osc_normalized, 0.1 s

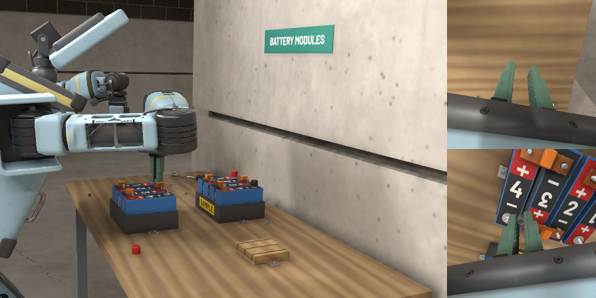R 409 -107 149, 0 -1 -100, -53 85 -1, 9. L 408 381 196, 0 0 -100, 29 96 0, 20. Base. Camera -38 -1511 495, 42 89 -17, 91 -42 3

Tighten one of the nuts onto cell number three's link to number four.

[-0.138, 0.054, 0.005, -0.007, 0.000, 0.212, 1.00, 0.000, 0.000, 0.000, 0.000, 0.000, 0.000, 0.64, 0.000, 0.000, 0.000]
